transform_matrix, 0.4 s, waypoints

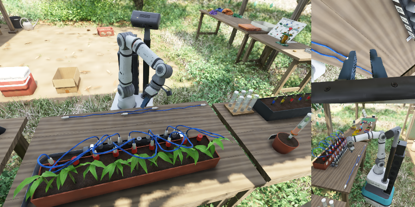R 428 168 139, 22 -43 -88, 86 -35 38, 23. Base. Camera 1111 208 726, -77 3 -64, -2 100 6
matrix: 0.470 0.856 0.215 0.428 0.833 -0.349 -0.429 0.168 -0.292 0.381 -0.878 0.139; gripper: 0.023
base: 0.000 0.000 0.000

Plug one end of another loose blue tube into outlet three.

matrix: 0.138 0.978 0.156 0.380 0.811 -0.021 -0.585 0.111 -0.568 0.208 -0.796 0.103
